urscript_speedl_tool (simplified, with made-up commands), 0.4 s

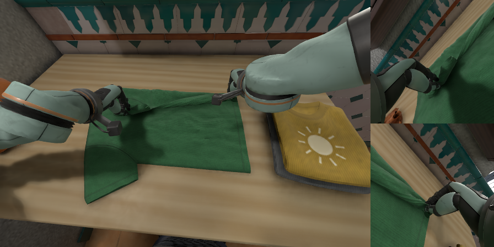R 128 288 304, 3 97 23, 8 -23 97, 0, tips 13 32 105, 18 43 106, 5 41 105. L -180 285 250, 2 97 24, -7 24 -97, 0, tips 13 -30 105, 18 -42 106, 3 -40 105. Base. Head 5 30. Camera 1105, -3 82 57, 100 4 0

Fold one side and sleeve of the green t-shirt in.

right: speedl(in_tool([-0.001, -0.004, -0.005, 0.04, 0.01, 0.00]), a=5)
right: rq_move(121)
right: set_thumb([-0.008, -0.123, 0.033])
right: set_index([0.006, 0.104, 0.020])
right: set_middle([-0.001, 0.080, 0.012])
left: speedl(in_tool([-0.001, 0.002, -0.003, -0.04, 0.01, 0.00]), a=5)
left: rq_move(125)
left: set_thumb([-0.007, 0.119, 0.033])
left: set_index([0.005, -0.103, 0.022])
left: set_middle([-0.001, -0.077, 0.012])
set_base([0.000, 0.000, 0.000])
set_head([0.00, 0.00])
